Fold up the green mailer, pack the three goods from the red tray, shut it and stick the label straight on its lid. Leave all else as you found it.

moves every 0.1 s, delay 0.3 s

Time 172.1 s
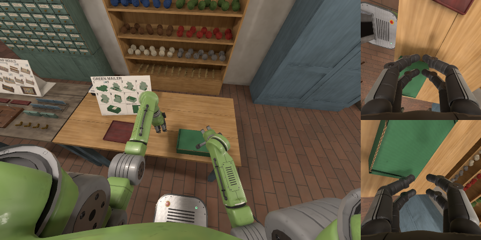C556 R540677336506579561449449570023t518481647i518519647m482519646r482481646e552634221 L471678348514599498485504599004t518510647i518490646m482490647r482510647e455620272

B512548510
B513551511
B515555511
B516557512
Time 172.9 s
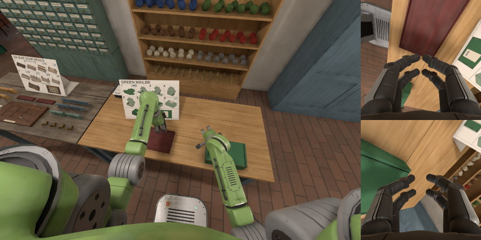C556 R540677336506579561449449570023t518481647i518519647m482519646r482481646e554634220 L471678348514599498485504599004t518510647i518490646m482490647r482510647e457620271

B517567514
B517567515
B518568515
B518568514
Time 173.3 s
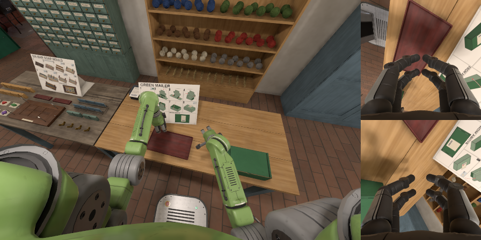C556 R540677335506579561449449570023t518481647i518519647m482519646r482481646e554634220 L471678347514599498485504599004t518510647i518490646m482490647r482510647e458620271

B518568514
B517568514
B517567515
B517566514
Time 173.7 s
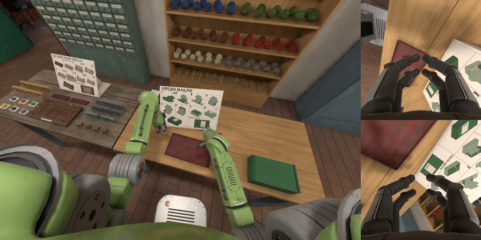C556 R540677335506579561449450570023t518481647i518519647m482519646r482481646e555634219 L471678347514599498485504599004t518510647i518490646m482490647r482510647e458620270

B517564514
B517562513
B516560513
B515558512
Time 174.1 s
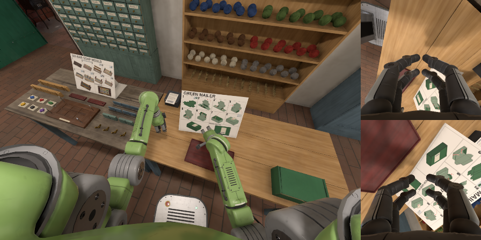C556 R540677335506579561449450570023t518481647i518519647m482519646r482481646e555634220 L471678347514599498485504599004t518510647i518490646m482490647r482510647e458620270

B514555512
B514552511
B513549510
B512546510
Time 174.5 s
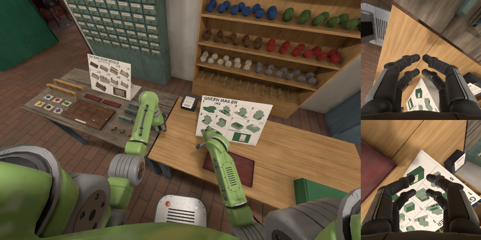C556 R540677335506579561449450570023t518481647i518519647m482519646r482481646e554634219 L471678347514599498485504599004t518510647i518490646m482490647r482510647e458620270

B511542509
B510538508
B509534507
B508530506
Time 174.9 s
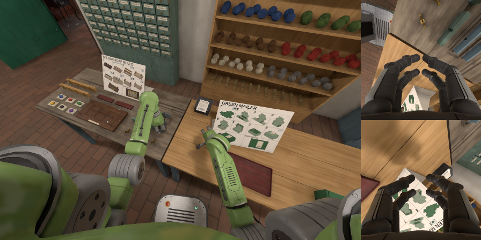C556 R541677335506579561449450570023t518481647i518519647m482519646r482481646e552634221 L471678347514599498485504599004t518510647i518490646m482490647r482510647e455620271

B507525505
B506521505
B505516504
B503511502
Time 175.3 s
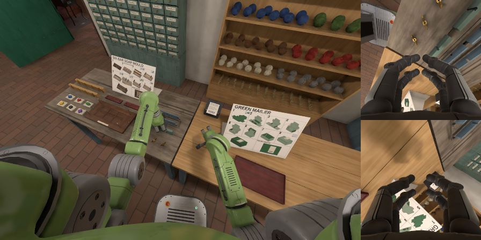C556 R541677335506579561449450570023t518481647i518519647m482519646r482481646e553634220 L471678347514599498485504599004t518510647i518490646m482490647r482510647e456620271

B502507501
hold
hold
hold
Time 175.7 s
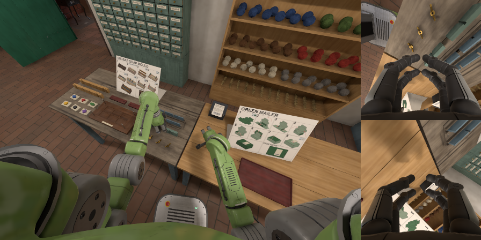C556 R541677335506579561449450570023t518481647i518519647m482519646r482481646e552634221 L471678347514599498485504599004t518510647i518490646m482490647r482510647e455619271

hold
hold
hold
R508502516510509505500
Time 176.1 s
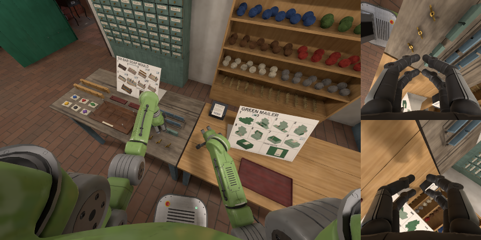C556 R540677335506579561449449570023t518481647i518519647m482519646r482481646e551634221 L471678347514599498485504599004t518510647i518490646m482490647r482510647e454620272

R516505533519518510500
R520508540523522511500
R521511541524522511500
R520515541524522512500
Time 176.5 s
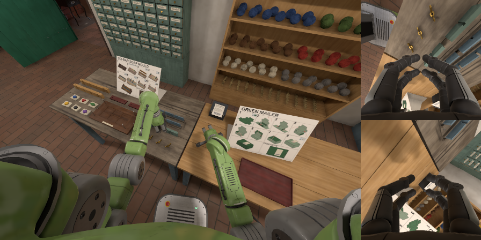C556 R543678341508573568458441569023t518481647i518519647m482519646r482481646e551635222 L471678348514599498485504599004t518510647i518490646m482490647r482510647e454620272

R519519541524522512500
R518521539523521511500
R515522536521519510500
R509514525515512507500
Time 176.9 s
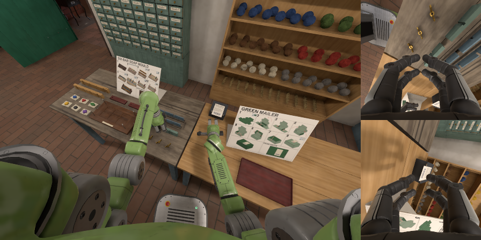C556 R552683359523550584492415553023t518481647i518519647m482519646r482481646e549641229 L471678348514599498485504599004t518510647i518490646m482490647r482510647e454620272

R503504510507505503500e497505515
R501500500e499504503
hold
hold
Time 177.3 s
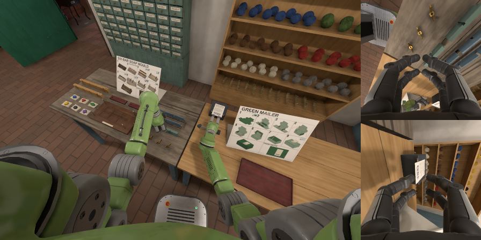C556 R558690372537531587512405529023t518481647i518519647m482519646r482481646e547646244 L471678347514599498485504599004t518510647i518490646m482490647r482510647e454619271

hold
hold
R501499500
R501499500
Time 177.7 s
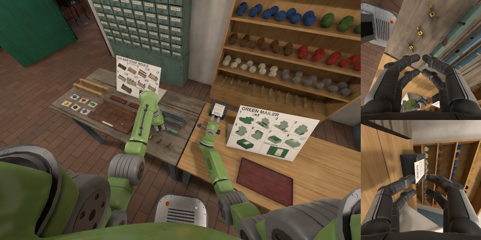C556 R558689372538531587512405529023t518481647i518519647m482519646r482481646e547646245 L471677347514599498485504599004t518510647i518490646m482490647r482510647e454619272

hold
hold
hold
R505510508
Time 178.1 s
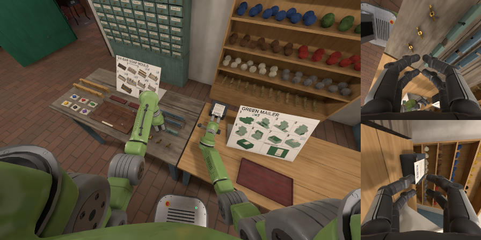C556 R558689372538531587512405529023t518481647i518519647m482519646r482481646e547646245 L471677347514599498485504599004t518510647i518490646m482490647r482510647e454619271

R509520518
R510521521
R509517520
R508510517
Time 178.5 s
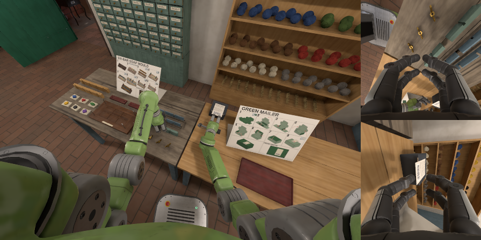C556 R559691374538531587512405529023t518481647i518519647m482519646r482481646e547646248 L471677347514599498485504599004t518510647i518490646m482490647r482510647e454619272

R508503515
R507501514
R507500514e501487524
R504500508e501490517
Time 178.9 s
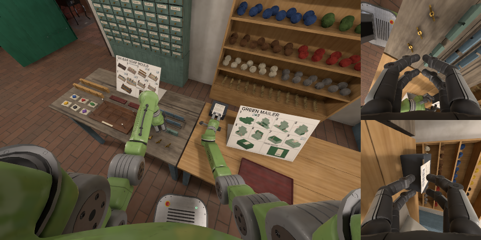C556 R563698383538531587512405528023t518481647i518519647m482519646r482481646e546644259 L471677347514599498485504599004t518510647i518490646m482490647r482510647e454619271

R501499502e500496507
R500500499e500500502
Rt500503500i500497500m500498500r500502500e500500502
Rt500505500i500495500m500496500r500505500
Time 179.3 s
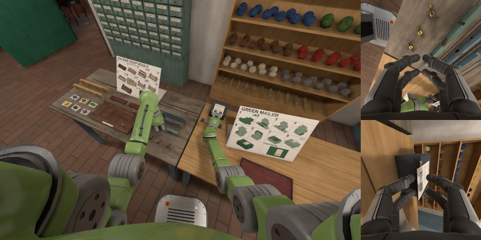C556 R566700389538531587512405529023t518481647i518519647m482519646r482481646e547640267 L471678347514599498485504599004t518510647i518490646m482490647r482510647e454619271

Rt500505500i500495500
Rt500505500i500495500m500496500r500505500
R500499499t500505500i500495500m500496500r500505500
Rt500505500i500495500m500496500r500505500
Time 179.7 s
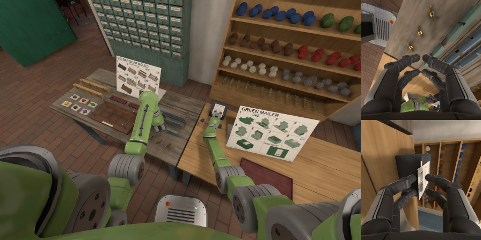C556 R566699389538531587512405529018t518483647i518517647m482517646r482483646e547640267 L471678347514599498485504599004t518510647i518490646m482490647r482510647e454619271

Rt500505500i500495500m500496500r500505500
Rt500505500i500495500m500496500r500505500
Rt500505500i500495500m500496500r500505500
Ri500499500m500496500r500505500
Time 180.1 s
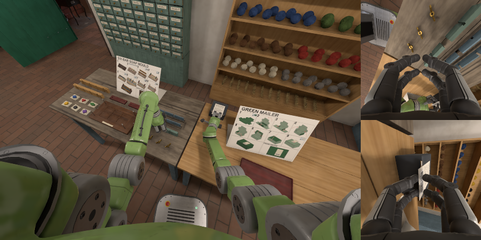C556 R566699389538531587512405529004t518491647i518510647m482512646r482489647e547640267 L471678347514599498485504599004t518510647i518490646m482490647r482510647e454619271

Rm500496500r500503500
Rt500506497i500489496m500493497r500507497
Rt500516491i500474486m500479488r500521487
Rt500525484i500463475m500467477r500533476
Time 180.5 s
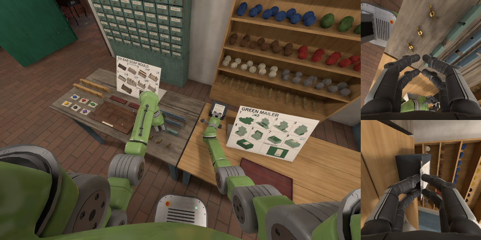C556 R566699389538531587512405529000t518494647i518509648m482509647r482494647e547641267 L471678347514599498485504599004t518510647i518490646m482490647r482510647e454619271

Rt500527482i500461472m500465475r500535474
Rr500534475
hold
hold
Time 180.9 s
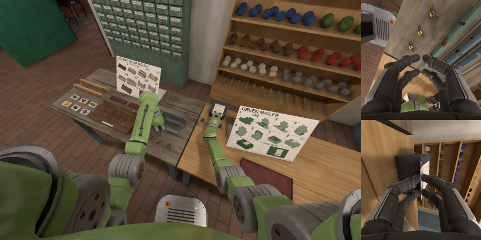C556 R566699389538531587512405528000t518496646i518507647m482506645r482496645e547640267 L471678347514599498485504599004t518510647i518490646m482490647r482510647e454619271

R499494497
R499486496
R499479495499500500500
R498473495498500501500e501503486
R497470492497500502500e501504483
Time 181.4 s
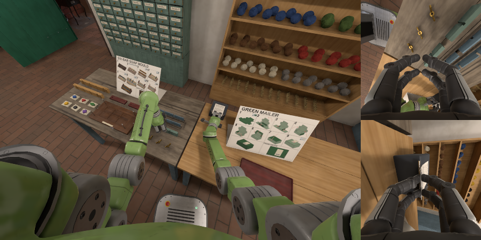C556 R566698388538531587512405529000t518496646i518506646m482506645r482496645e547641266 L471678347514599498485504599004t518510647i518490646m482490647r482510647e454619271

R495468489496500502500
R492471481496500501500
R488474472497500501500
R484480464497499501500
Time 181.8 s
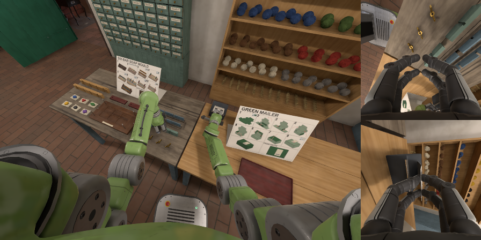C556 R565688387537534586514406531000t518496646i518506646m482506645r482496645e547643259 L471678347514599498485504599004t518510647i518490646m482490647r482510647e454620271

R481485459498497501500
R478492456499494501500
R476497454499493500500
R475499454499492500500
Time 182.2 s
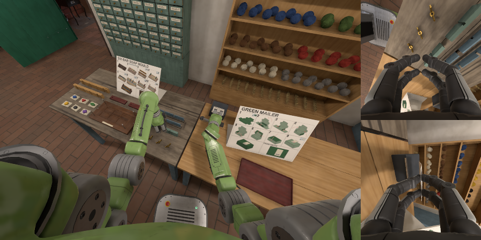C556 R558677373535541584515409538000t518496646i518506646m482506645r482496645e547643246 L471678347514599498485504599004t518510647i518490646m482490647r482510647e454619271

R475500454500491500500
R475500454500491500500
R475501453499491501500
R475500453499491501500
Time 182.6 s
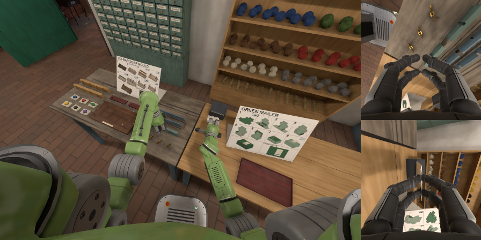C556 R548675354525542587511409541000t518496646i518506646m482506645r482496645e550644227 L471678347514599498485504599004t518510647i518490646m482490647r482510647e454620272

R477500457500491500500
R485501473500494500500
hold
hold
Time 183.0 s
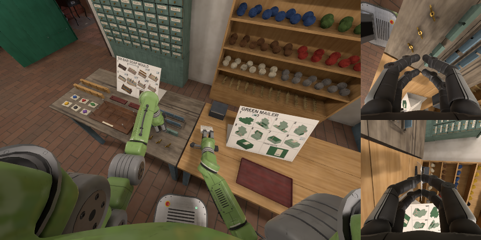C556 R537675334513544589506410543000t518496646i518506646m482506645r482496645e558640210 L471678348514599498485504599004t518510647i518490646m482490647r482510647e454620272

hold
R500500499
hold
R500500497
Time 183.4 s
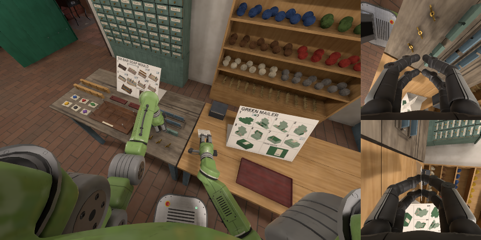C556 R534675330510544589505410544000t518496646i518506646m482506645r482496645e562639206 L471678348514599498485504599004t518510647i518490646m482490647r482510647e454620272

R499500497
hold
hold
hold
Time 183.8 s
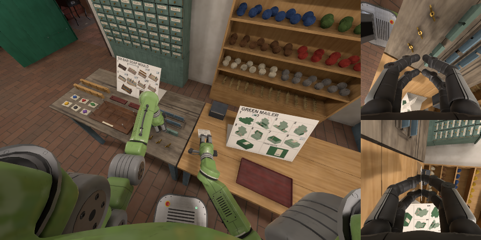C556 R534675330510544589505410544000t518496646i518506646m482506645r482496645e562639205 L471678348514599498485504599004t518510647i518490646m482490647r482510647e454620272

B500499500
B499495499
B497490498
B495485497
B494480496
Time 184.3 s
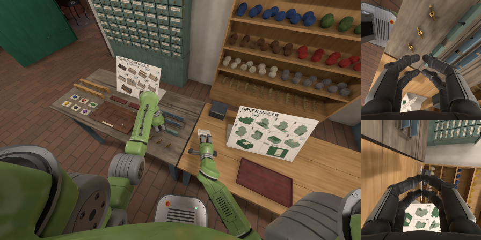C556 R534675330510544589505410544000t518496646i518506646m482506645r482496645e562639205 L471678348514599498485504599004t518510647i518490646m482490647r482510647e454620272

B493475495
B492471493
B490467492
B489462492
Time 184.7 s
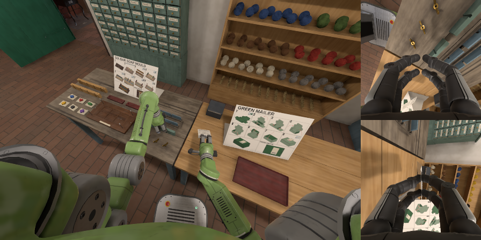C556 R534675329510544589505410544000t518496646i518506646m482506645r482496645e563639205 L472678347514599498485504599004t518510647i518490646m482490647r482510647e455620271

B488458492
B486454490
B485450489
B484447489
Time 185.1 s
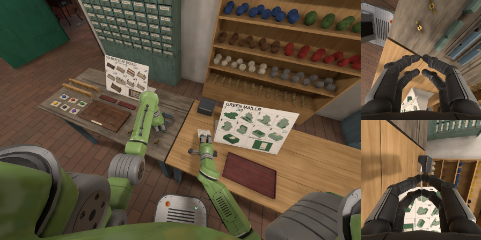C556 R534675329510544589505410544000t518496646i518506646m482506645r482496645e565639204 L471678347514599498485504599004t518510647i518490646m482490647r482510647e457620271

B484444488
B483442487
Rt501525484r500533477 B482439487
B481437487
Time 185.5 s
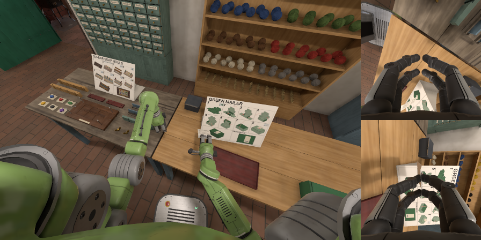C556 R534675329510544589505410544000t518496646i518506646m482506645r482496645e563639205 L471678347514599498485504599004t518510647i518490646m482490647r482510647e455620272

B480435486
R501499498 B480434485
B480433485
B480432486
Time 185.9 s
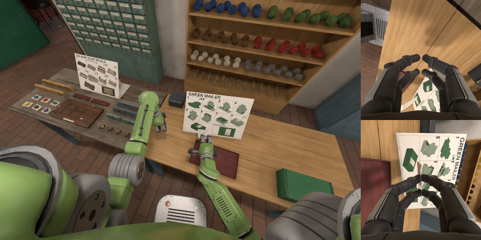C556 R534675329510544589505410544000t518496646i518506646m482506645r482496645e566639203 L471678347514599498485504599004t518510647i518490646m482490647r482510647e458620270

B479432486
B479432485
B480433485
B480434486
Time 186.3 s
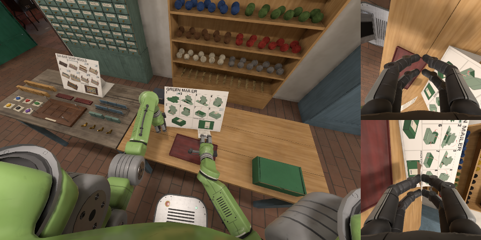C556 R534675330510544589505410544000t518496646i518506646m482506645r482496645e562639205 L471678348514599498485504599004t518510647i518490646m482490647r482510647e454620272

B480435486
B481436486
B482438487
B483441488
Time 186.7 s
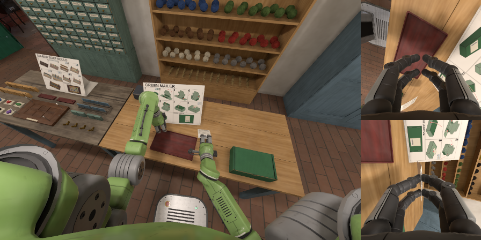C556 R534675330510544589505410544000t518496646i518506646m482506645r482496645e562639205 L471678348514599498485504599004t518510647i518490646m482490647r482510647e454620272

B483444488
B484447488
B485450489
B486453490
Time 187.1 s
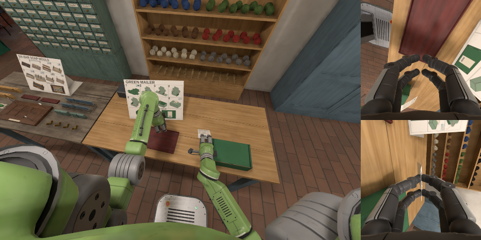C556 R533675330510544589505410544000t518496646i518506646m482506645r482496645e562639206 L471678348514599498485504599004t518510647i518490646m482490647r482510647e454620272

B487457491
B489461492
B490466493
B491470493
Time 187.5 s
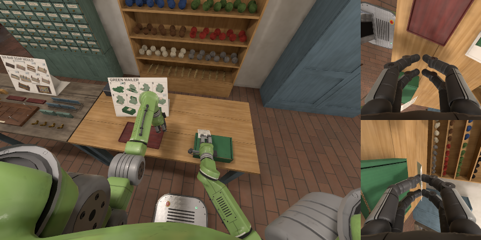C556 R533675330510544589505410544000t518496646i518506646m482506645r482496645e562639205 L471678348514599498485504599004t518510647i518490646m482490647r482510647e454620272

B493475494
B494479496
B495484497
B497489498
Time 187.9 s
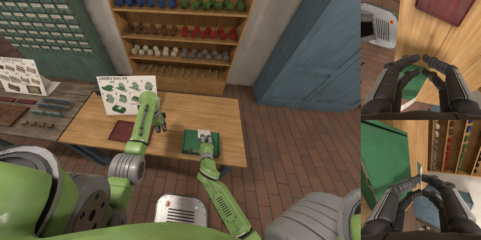C556 R533675330510544589505410544000t518496646i518506646m482506645r482496645e561639206 L471678348514599498485504599004t518510647i518490646m482490647r482510647e453620272

B499495499
hold
hold
hold
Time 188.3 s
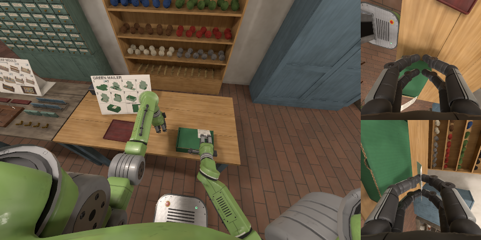C556 R533675330510544589505410543000t518496646i518506646m482506645r482496645e561639206 L471678348514599498485504599004t518510647i518490646m482490647r482510647e453620272

hold
hold
hold
hold
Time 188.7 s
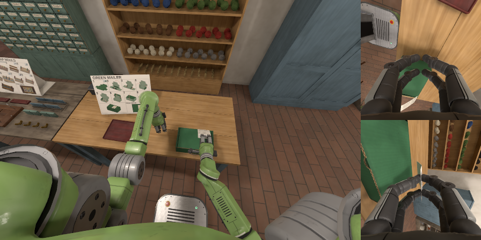C556 R534675330510544589505410544000t518496646i518506646m482506645r482496645e563639205 L471678348514599498485504599004t518510647i518490646m482490647r482510647e455620272

hold
hold
R491506503
R484513506501501500500
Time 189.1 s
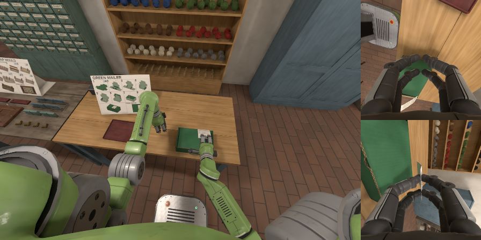C556 R534675330510544589505410544000t518496646i518506646m482506645r482496645e562639205 L471678348514599498485504599004t518510647i518490646m482490647r482510647e454620272

R485516506502501499500
R488516504503500499500
R492516500
R496515498
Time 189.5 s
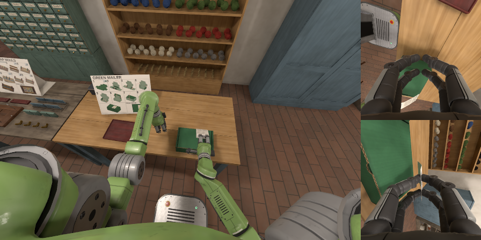C556 R530678331511543589505410543000t518496646i518506646m482506645r482496645e562640209 L471678348514599498485504599004t518510647i518490646m482490647r482510647e454620272

R499514497
R500513497
R500508498
R500503499
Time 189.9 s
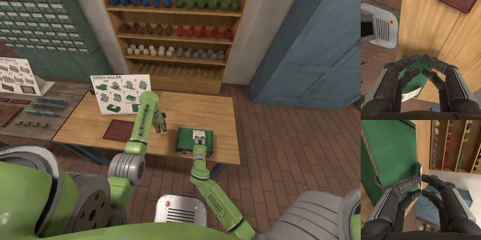C556 R527685332511541591505409541000t518496646i518506646m482506645r482496645e561643212 L471678347514599498485504599004t518510647i518490646m482490647r482510647e454620272

hold
hold
hold
hold
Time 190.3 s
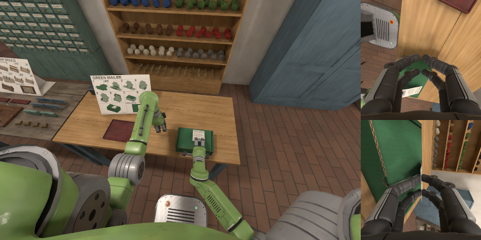C556 R527689332511541591504409541000t518496646i518506646m482506645r482496645e561643213 L471678348514599498485504599004t518510647i518490646m482490647r482510647e454620272

R500499500
hold
hold
R500499499
hold
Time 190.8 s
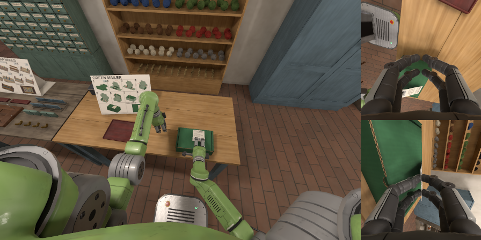C556 R527689332511541591504409541000t518496646i518506646m482506645r482496645e561643213 L471678348514599498485504599004t518510647i518490646m482490647r482510647e454620272

hold
R500499496 L523503501501503502500
R499499493 L547507503501506503500
R500500494 L557508503501508504500
L556507503501508504500
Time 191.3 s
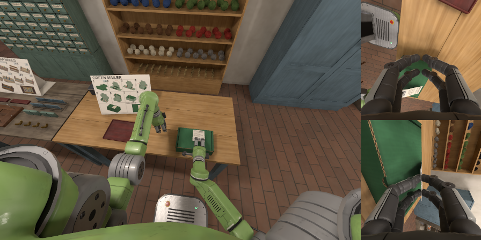C556 R527689332511541591504409541000t518496646i518506646m482506645r482496645e561643213 L471678348514599498485504599004t518510647i518490646m482490647r482510647e454620272

L556507503501507503500
L555507503502507503500
R499499498 L555508503502508503500
L554508503501507503500
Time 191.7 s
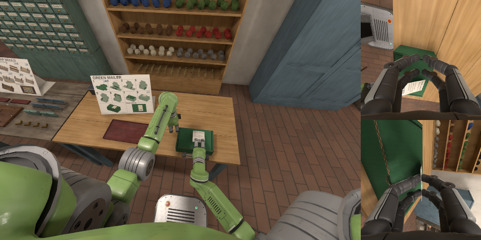C556 R527689330511541591505409541000t518496646i518506646m482506645r482496645e562643212 L493682349508600498495502600004t518510647i518490646m482490647r482510647e463619277

L550510503501507502500
L543513502502506502500
L526520500
L510525498501501500500
